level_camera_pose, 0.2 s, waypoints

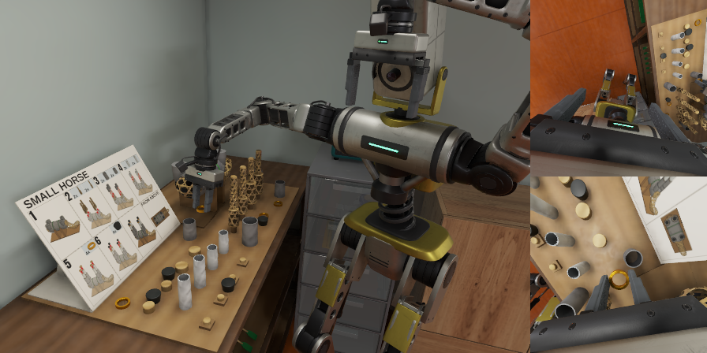R -176 533 987, -10 99 -14, -85 -1 52, 34. L 211 136 653, 0 100 0, -71 0 70, 110. Base. Camera 648, 1 40 92, 100 -3 0
R456633497490599486415499552034 L553534413500600500429500570110 B500500500

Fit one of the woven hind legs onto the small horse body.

R459641498490598485415499552030
